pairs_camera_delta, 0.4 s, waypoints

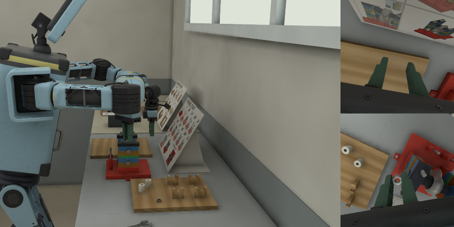R -174 100 1688, -1 98 20, -72 -15 67, 16. L -95 97 2094, -2 98 22, 14 22 -97, 35. Base. Camera 648, 3 -98 -22

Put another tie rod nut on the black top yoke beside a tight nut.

R: position x=-29 y=-17 z=+38 rotation rx=+0.7 ry=-27.0 rz=-5.5 grip=-7 | L: position x=+0 y=+1 z=-1 rotation rx=+0.0 ry=+0.0 rz=+0.1 | base forward=+0 left=+0 turn_left=+0.0
